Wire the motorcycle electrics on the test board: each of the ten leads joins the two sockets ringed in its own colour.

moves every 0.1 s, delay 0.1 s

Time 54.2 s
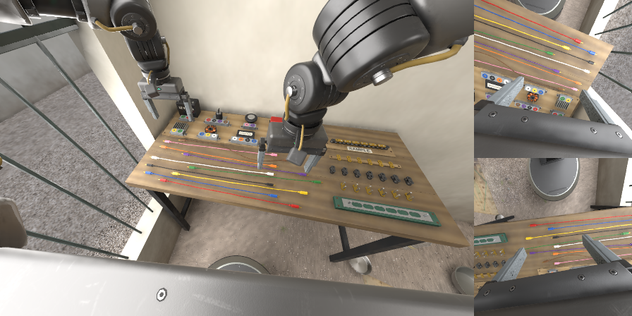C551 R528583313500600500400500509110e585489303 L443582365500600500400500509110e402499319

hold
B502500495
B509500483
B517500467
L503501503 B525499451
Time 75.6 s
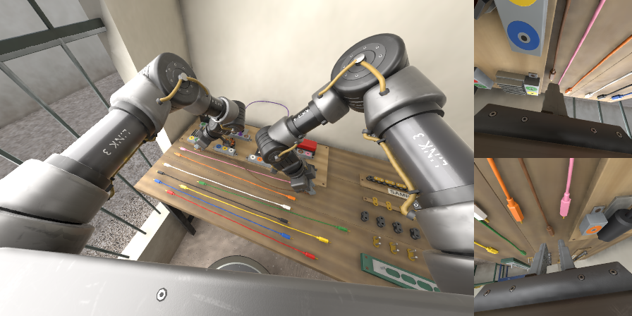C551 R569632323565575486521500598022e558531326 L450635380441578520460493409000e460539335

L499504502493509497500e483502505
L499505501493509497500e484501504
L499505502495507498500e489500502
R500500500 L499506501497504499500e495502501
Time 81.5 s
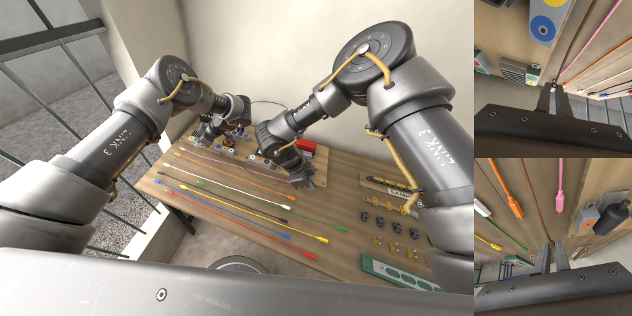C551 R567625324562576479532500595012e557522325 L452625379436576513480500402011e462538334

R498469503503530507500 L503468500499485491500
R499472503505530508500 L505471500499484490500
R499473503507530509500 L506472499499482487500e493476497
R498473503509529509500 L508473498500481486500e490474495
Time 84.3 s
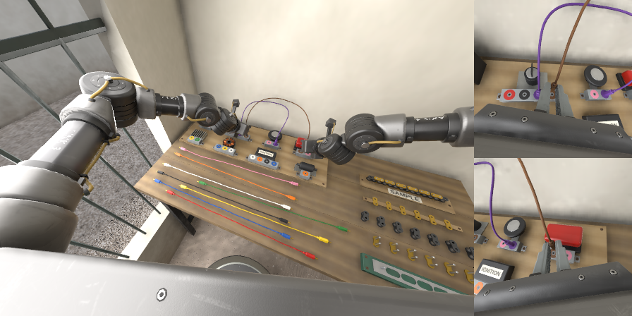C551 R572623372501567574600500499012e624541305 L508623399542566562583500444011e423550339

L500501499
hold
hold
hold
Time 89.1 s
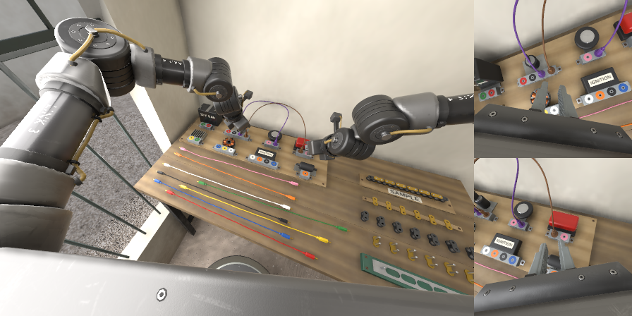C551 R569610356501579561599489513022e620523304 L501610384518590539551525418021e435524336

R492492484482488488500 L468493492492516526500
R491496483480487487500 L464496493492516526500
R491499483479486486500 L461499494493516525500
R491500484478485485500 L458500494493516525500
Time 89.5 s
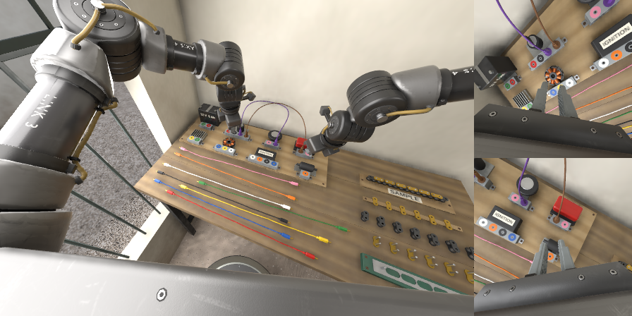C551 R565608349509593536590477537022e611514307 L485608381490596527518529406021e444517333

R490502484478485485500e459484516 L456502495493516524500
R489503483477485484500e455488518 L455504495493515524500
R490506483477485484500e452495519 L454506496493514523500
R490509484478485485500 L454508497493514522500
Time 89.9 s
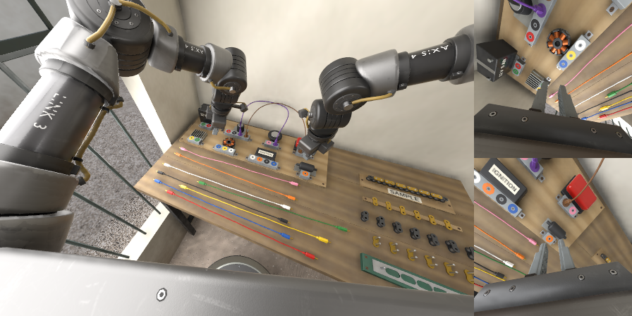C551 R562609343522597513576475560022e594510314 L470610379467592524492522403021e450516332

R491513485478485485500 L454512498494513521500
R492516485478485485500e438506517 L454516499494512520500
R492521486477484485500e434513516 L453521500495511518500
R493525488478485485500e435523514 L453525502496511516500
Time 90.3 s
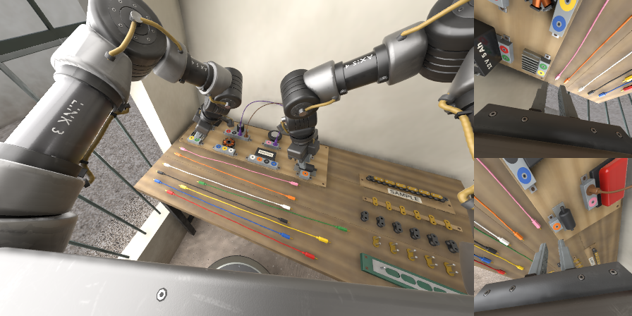C551 R559616337541591490557483581022e571513321 L451616379448582524471509405021e451520333

R494531489480486486500e442537513 L456530504497509513500
R496532493483488488500 L463531506497506509500
R498529496487491491500 L472528507498503505500
R499523497491494494500 L480523506499502503500
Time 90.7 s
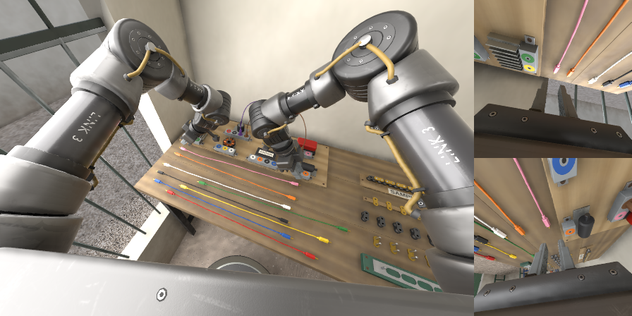C551 R557627334558578477540497592022e550528325 L436627381439575526462500408021e449530336

R500516498495496496500 L487516503
R500511499497497498500 L493510501
L497504501
R501502500
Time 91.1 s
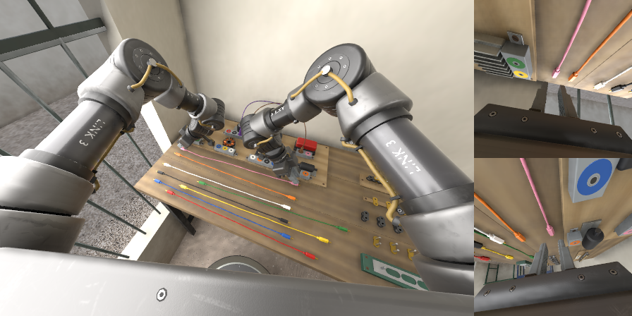C551 R557632334562574476536500593022e545534325 L432632382438574526461500408021e446535337

hold
L500500500
hold
hold
R500505500 L500505500
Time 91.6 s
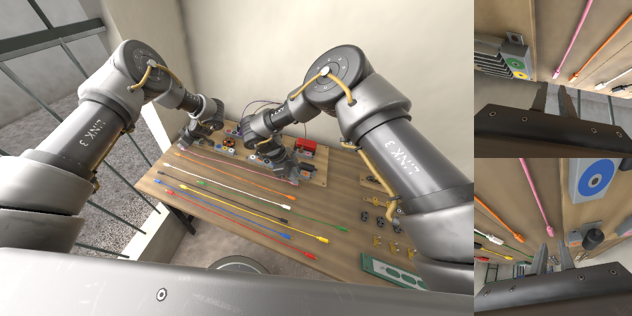C551 R557632334562575476536500593022e545534325 L432633382439574526461500408021e446535338

R500511500 L500511500500501500500
R500515500 L500515500
R500514500 L499514500
R500512500 L500512499e496514502
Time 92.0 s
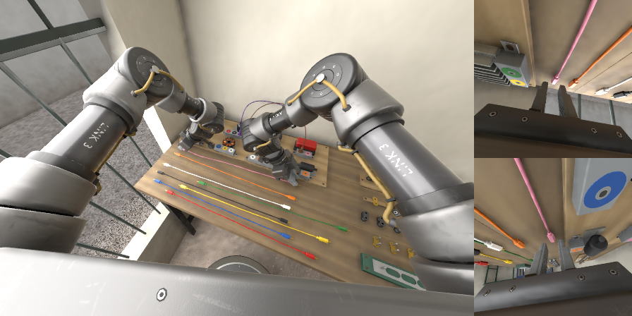C551 R557637334562575476536500593022e545538326 L432637382439574526460500408021e446539338

R500509499 L500508499e495513502
R500505500 L500506500e496509501
R500503500 L500503500e496507501
hold
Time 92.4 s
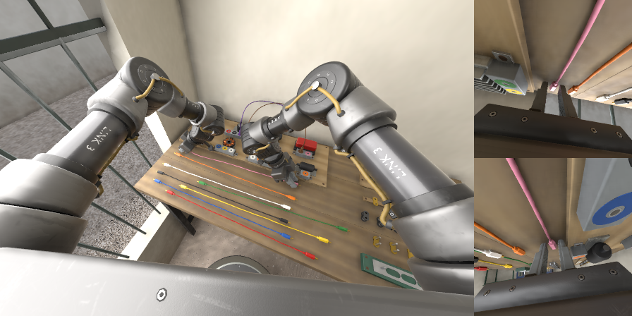C551 R557640334562575476536500593022e544540326 L432640382439574527460500408021e444543339

L500501500
hold
R501501500500500500479 L499501500500500500479
hold
hold
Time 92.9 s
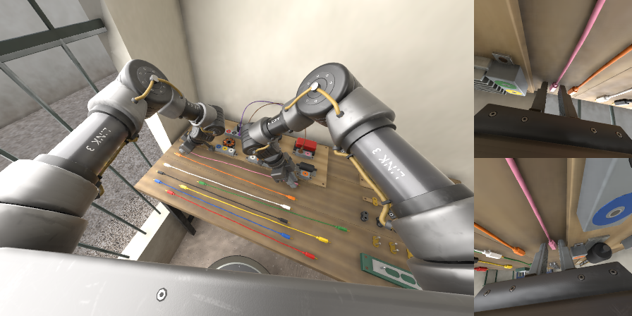C551 R557640334562575476536500593012e544541326 L432640383439574527460500408014e443544339

hold
hold
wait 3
R499492500 L500491500
R499481500500501500500 L501481499
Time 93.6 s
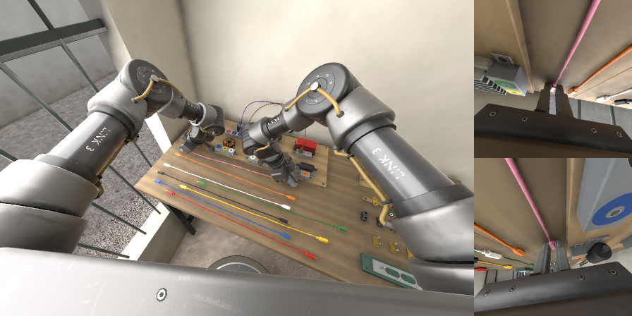C551 R557640334562575476536500593012e544540326 L432640382439574527460500408011e443543339

R499466501500505500500 L503466499500498500500
R499458500500511501500 L505458497500495499500
R501456500502519503500e514462495 L505456498499490496500
R504460500503526505500e525462495 L505460499497486493500e498471494
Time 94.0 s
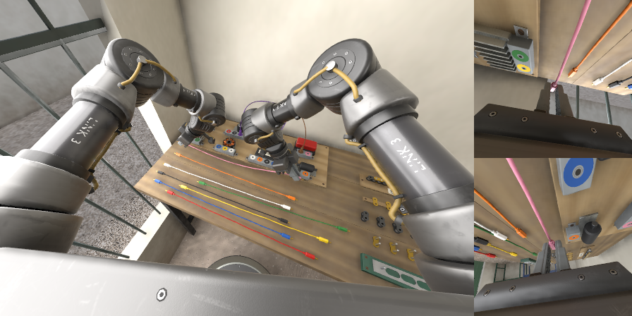C551 R557625334557576468549500587012e548528325 L434624382439576523466501406011e442532338

R506465500505528507500e538466495 L505466500497483490500e499473494
R506469500507528509500e547467492 L508468499497482488500e497476494
R507471500510528509500e554467488 L514470496498481486500e494479495
R507471500511527509500 L519471494499480484500e494478494
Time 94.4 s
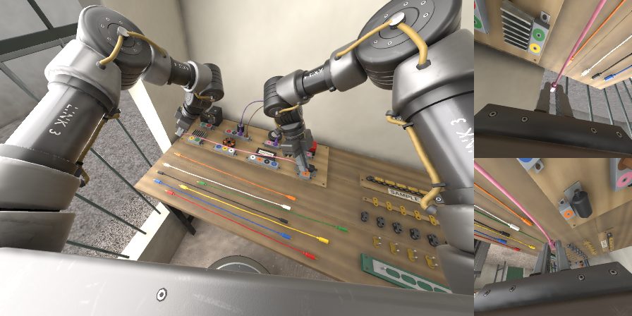C551 R559611334534585459578499562012e565514321 L437611381449586505490500401011e440522335

R508472501513526509500 L525472494500480482500e491479494
R509473503515525508500 L531474495501481480500e488478493
R510477505517524507500 L538477495502482480500e487480493
R510480508518524506500e559494474 L543480495503481480500e484484494
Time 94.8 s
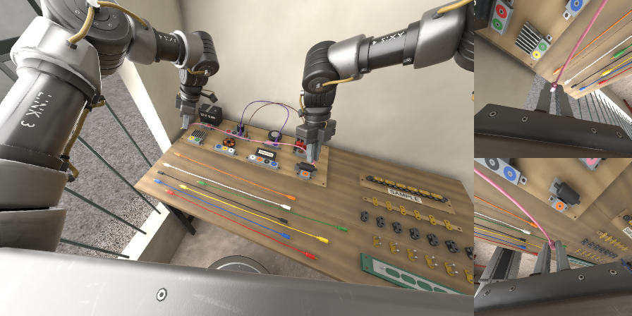C551 R562601335511595469595500531012e591505313 L449601379472596496517501401011e436513332

R511486511519522505500 L549486496505481479500
R511491514520519503500 L554492498507480479500
R510495518521515502500 L557496500509480479500
R509498520521511501500 L558499502510480480500
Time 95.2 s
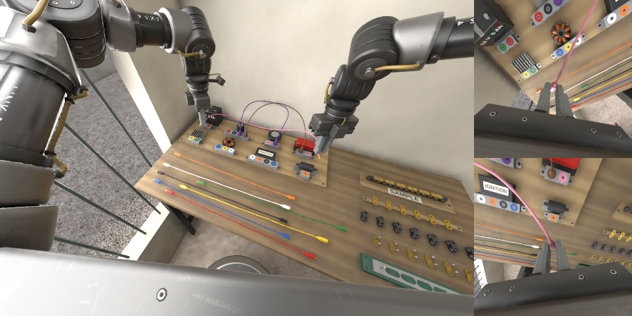C551 R566597341500600495600500505012e608505304 L470596378501600501543501410011e428513332

R510499521522506500500 L561500503512481479500
R510499522522502500500 L564500503514482479500
R511499523524500500500 L569500502516484479500
R511500524525500500500 L572501502517486479500
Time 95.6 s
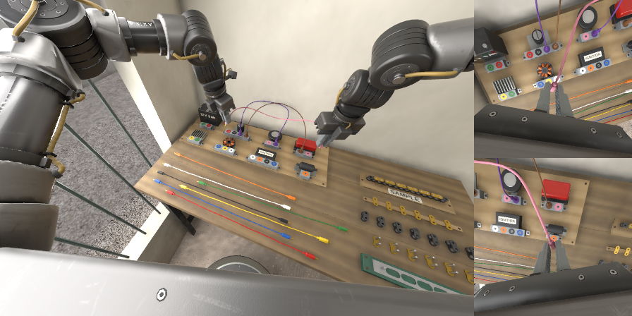C551 R571596351500595530600500499012e617507299 L499596379528593525566500425011e425519334

R511505525526500500500e518513492 L573506503518491480500
R511511526526500500500 L570512505518495481500
R512524528525500500500 L564525508517498483500
R512535527522500500500 L554536512514499486500
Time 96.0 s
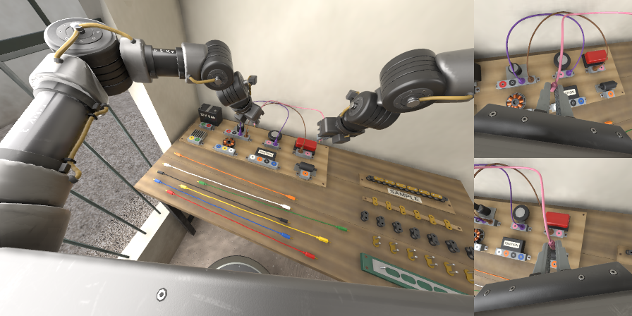C551 R575600360500582557600500499012e624515297 L522600381545577545571500430011e433531338

R511543524518500500500e522562503 L539544515511500490500
R509544519514500499500 L525545516508500493500
R508539513510500499500 L512540512505500496500
R504531508506500500500 L505532508
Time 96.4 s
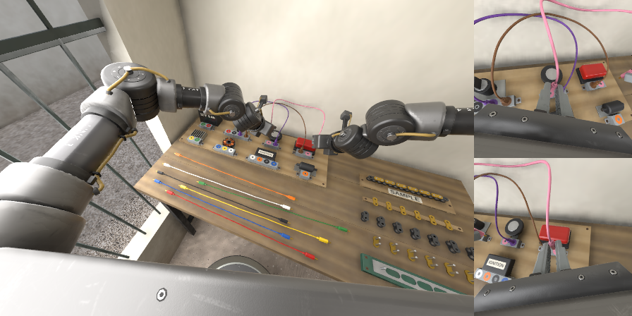C551 R578617368501569573600500499012e631537297 L534617387552567553571499430011e439549339

R501521503503500500500 L501521503
R500513501 L500513501
R500507500 L500507501
hold
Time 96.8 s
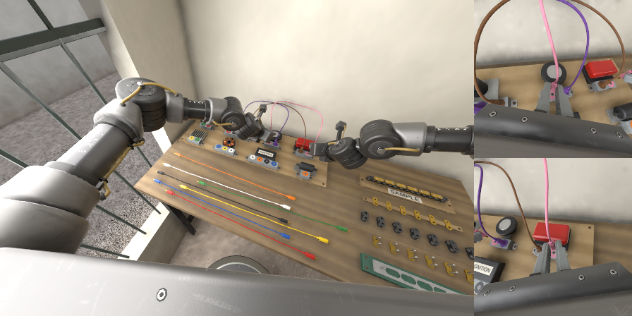C551 R579623369501567574600500499012e632543297 L535623388552566553571500430011e440554339

hold
L499500499
hold
R500500500
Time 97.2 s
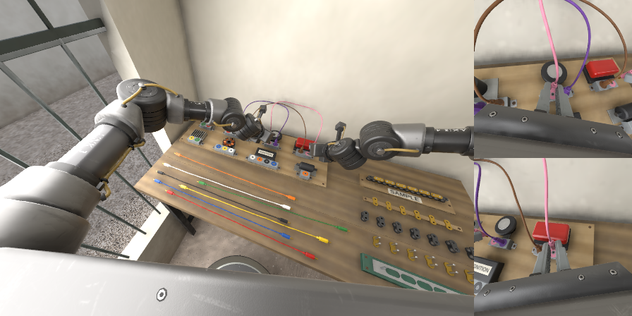C551 R579623369501567574600500499012e632543297 L535623388552567553571500430011e440554339

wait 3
R497504499 L502503497
R494507498 L503506495
R495510498 L503509495
R498509499 L501509498
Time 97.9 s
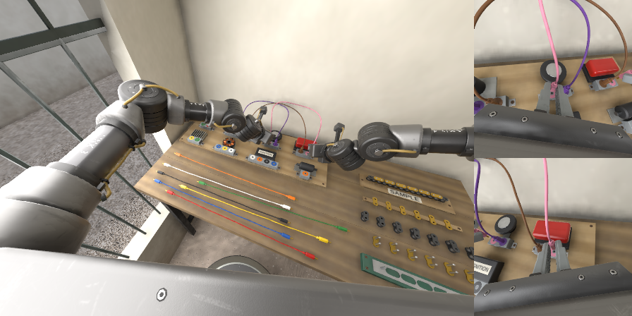C551 R578625369501567574600500499012e631545299 L535625387552567553571500430011e441555339

R499508500 L500508500
R500506500 L500506500
R500506499 L500506500
R500506499 L500506499
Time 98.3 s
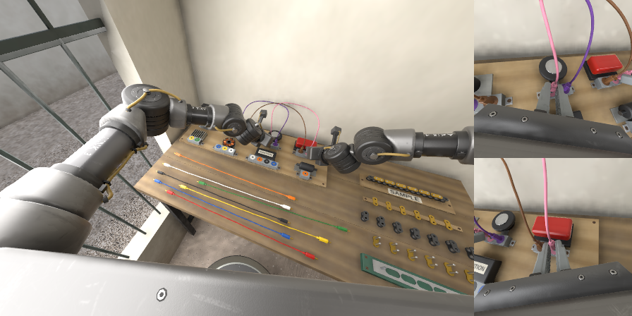C551 R578628369501567574600500499012e631547299 L536628386552567553571500430011e441557339

R500505500 L499505500
hold
hold
R500506500 L499507500
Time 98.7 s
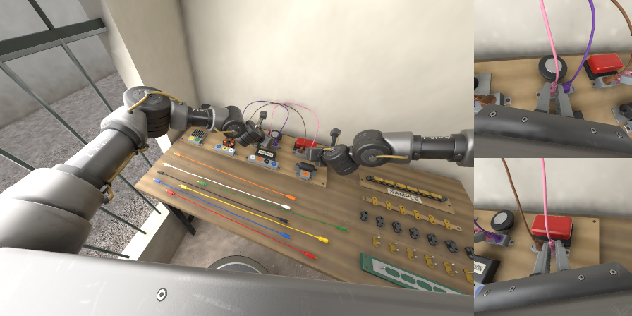C551 R578629369501566575600500499012e631548299 L536629387553566554571500430011e441558339

R500509500 L499510500
R500512500 L499512500500500501500
R500514500 L499513500
R500515500 L500515501
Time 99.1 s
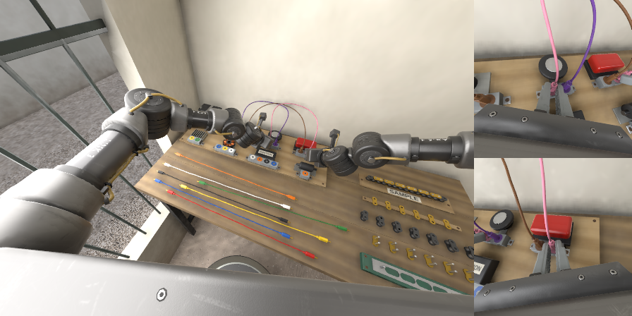C551 R578630370501565576600500498012e632550300 L536630387553564555572501430011e442560340

R500516500 L500516501
hold
hold
R500505500 L499505500
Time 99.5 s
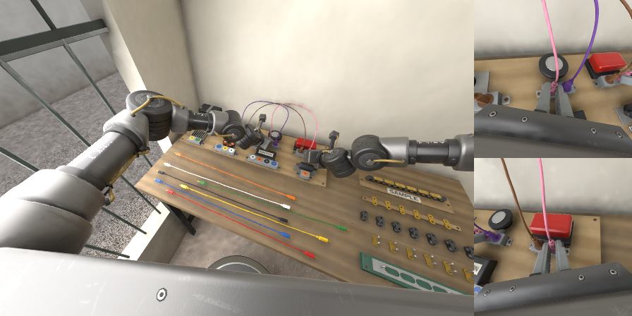C551 R578631370501565576600500498012e632551300 L536631388553564555572500430011e442561340

R500500500e498492502 L499500500
R500499500e498492502 L499499500
R500498500e499495502
Re499497501
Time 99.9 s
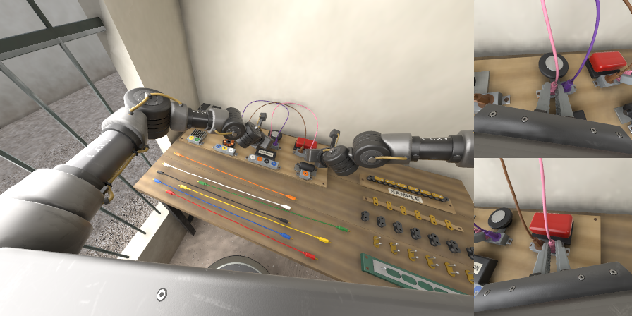C551 R578631368501567574600500499012e631549299 L536630386553566554571500430011e441559338

hold
L499499500
R500498500501500500510 L499499500500500500510
hold
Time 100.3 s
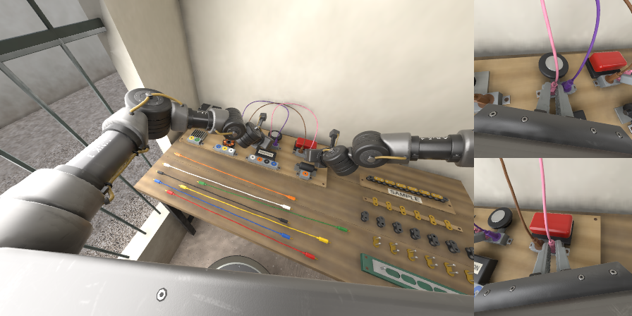C551 R577631368500567574600500499012e631548299 L536631386553566553571500430011e441559338

hold
hold
hold
hold
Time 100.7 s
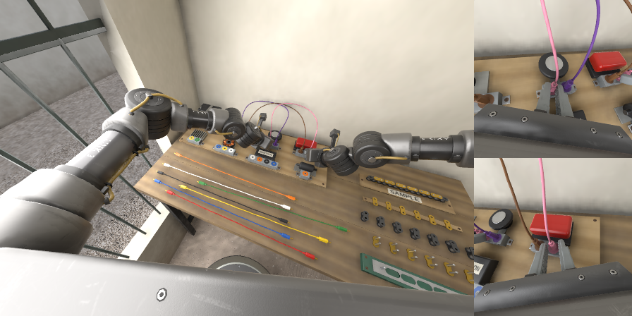C551 R578630369501566575600500499022e631548299 L536631386553566553571500430013e441559338

hold
hold
R500497496499500499500 L498496497
R499491490498499499500 L493490493
R497481484495497497500 L488481488500501502500
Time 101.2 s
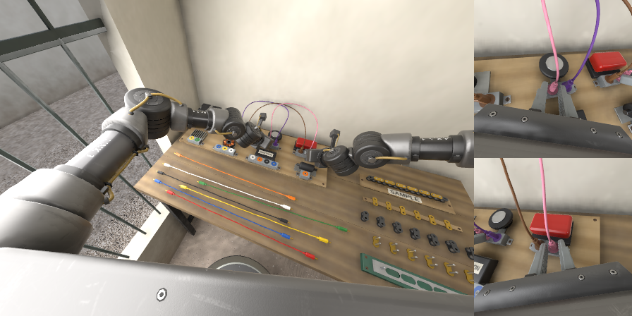C551 R578630368501567574600500499022e631547298 L535630386552566554571500430021e440558339

R495473480491493494500 L484473484499502504500
R493467480485490490500 L484468482499503505500
R492467483481488487500e476446512 L485467485499504506500e490464501
R491470483478487485500e469447514 L483472485498505509500
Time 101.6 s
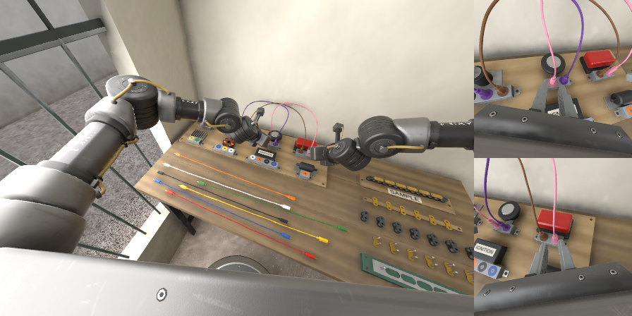C551 R575619360500577564599491511022e627531301 L529619380551569552569503428021e434547340

R489476478477486485500e466452513 L476476483497506512500
R486482469476485484500e463460514 L466482478496509516500
R482487461476485484500e459467516 L456486474496511519500
R479491454477485485500e456473516 L447492470496512522500
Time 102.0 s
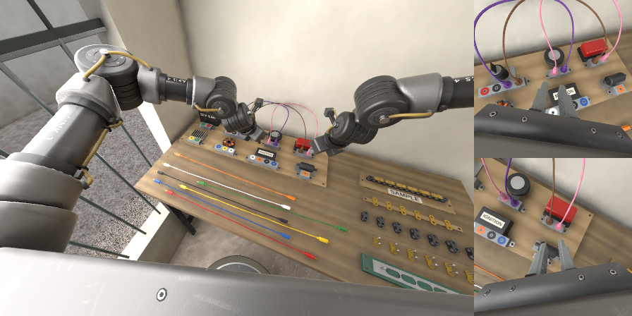C551 R571610350507592538591478535022e613515306 L518610372542579544560512421021e429532338

R477494448477486485500 L440495466495513524500
R477497445478486485500 L436498465494514526500
R476500444478486486500 L434500464494515526500
R476502444479487487500e442486514 L434502464494514526500
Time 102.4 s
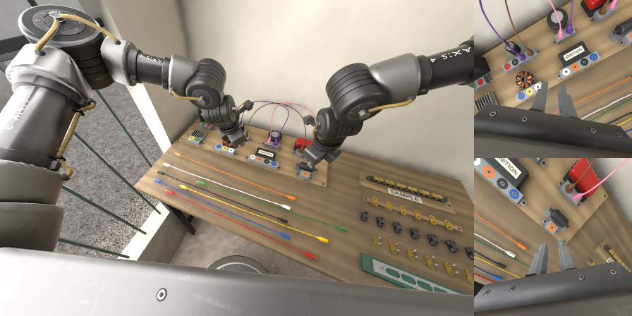C551 R562608330522597513577475558022e595508313 L495608359522592533539523411021e423519334

R477504442480488487500e436486512 L434503463494514526500
R479505443481488488500e437493510 L435505464495514526500
R480507441481488488500 L434507464495515527500e507478492
R482510443481488489500 L436511465494515527500e516480493
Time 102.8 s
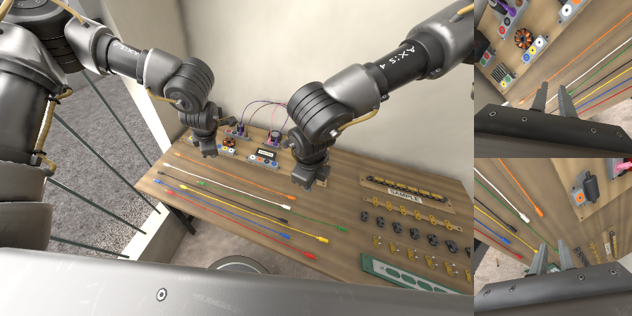C551 R553610305540591491560482578022e570505317 L466610343491596525508526404021e421511331

R486514445482489489500 L440514466494515527500e525489497
R490519446483490490500 L444519468494515528500e535499503
R496523449485491491500 L448523472494515528500e547512507
R502528454487492492500e464554512 L455528475494514526500e553527510
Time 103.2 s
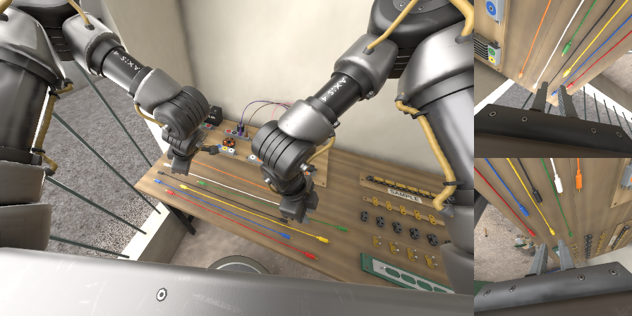C551 R548616286553582479547492588022e549517322 L445615332465591523483518403021e434510331

R508531463490494494500 L465531480495513523500e559537508
R511530473493496496500 L477531487496510519500e555540506
R513526482496498498500 L487527492497508515500e544540504
R511520488498499499500 L494521495498505510500e530532502
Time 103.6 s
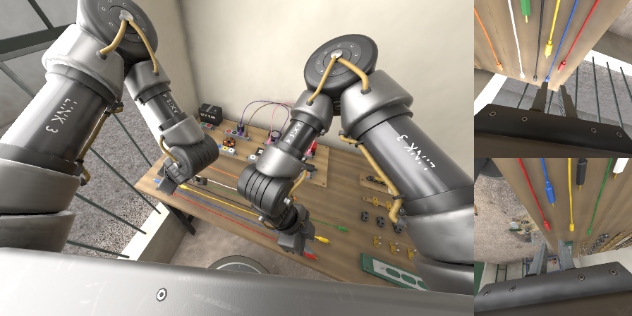C551 R552629272561575474540500592022e541536325 L432629325442577526463503407021e454525334

R508513494 L497514498499503506500e517521501
R504508497 L499508499
R502504499 L500504499499501501500
hold
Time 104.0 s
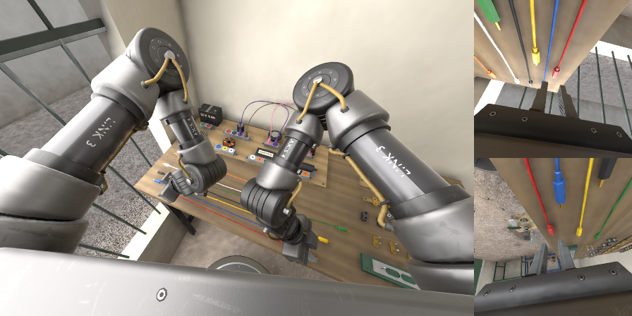C551 R554633270561574473539500592022e541542325 L431633324439574527460500408021e458531334

hold
hold
L500500500
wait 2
R500505501 L500505499
R501511501 L499511498
